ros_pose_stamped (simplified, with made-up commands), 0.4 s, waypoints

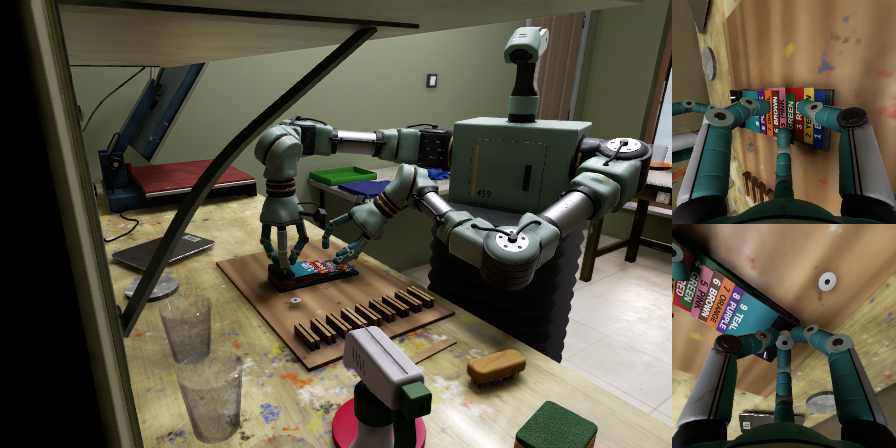R 525 -315 76, 0 1 -100, 95 -31 0, 16, tips 0 -15 146, 15 8 146, -13 8 146. L 385 -287 57, 42 -57 -71, -89 -10 -45, 36, tips 0 26 146, 23 -13 146, -22 -13 146. Base. Camera 1116 298 445, -74 -59 -32, -62 78 -1
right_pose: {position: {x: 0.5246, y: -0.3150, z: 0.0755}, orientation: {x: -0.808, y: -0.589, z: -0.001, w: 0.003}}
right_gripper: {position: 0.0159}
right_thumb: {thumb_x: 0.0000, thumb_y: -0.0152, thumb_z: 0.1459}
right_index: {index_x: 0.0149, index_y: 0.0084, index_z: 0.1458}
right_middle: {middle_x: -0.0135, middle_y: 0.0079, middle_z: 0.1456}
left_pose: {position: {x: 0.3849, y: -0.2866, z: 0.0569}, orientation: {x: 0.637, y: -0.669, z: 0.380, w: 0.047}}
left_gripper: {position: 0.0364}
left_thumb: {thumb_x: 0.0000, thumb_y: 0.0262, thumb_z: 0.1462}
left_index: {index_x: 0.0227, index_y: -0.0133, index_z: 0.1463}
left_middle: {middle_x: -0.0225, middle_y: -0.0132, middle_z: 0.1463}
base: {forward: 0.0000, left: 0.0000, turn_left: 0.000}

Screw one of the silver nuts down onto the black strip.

right_pose: {position: {x: 0.5244, y: -0.3160, z: 0.0691}, orientation: {x: -0.808, y: -0.589, z: 0.000, w: 0.003}}
right_gripper: {position: 0.0013}
right_thumb: {thumb_x: 0.0000, thumb_y: -0.0073, thumb_z: 0.1425}
right_index: {index_x: 0.0042, index_y: 0.0021, index_z: 0.1406}
right_middle: {middle_x: -0.0039, middle_y: 0.0022, middle_z: 0.1405}
left_gripper: {position: 0.0368}
left_thumb: {thumb_x: 0.0000, thumb_y: 0.0263, thumb_z: 0.1462}
left_index: {index_x: 0.0230, index_y: -0.0136, index_z: 0.1464}
left_middle: {middle_x: -0.0227, middle_y: -0.0135, middle_z: 0.1464}
base: {forward: 0.0001, left: 0.0001, turn_left: 0.000}
